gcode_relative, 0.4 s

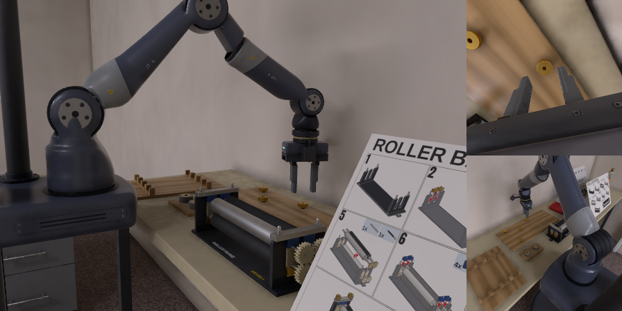R 592 -132 67, -1 0 -100, 93 -36 -1, 40. Base. Camera -94 -979 337, 48 86 -17, 87 -49 0

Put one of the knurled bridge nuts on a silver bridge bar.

G91 G1 X0.2 Y0.3 Z-36.4
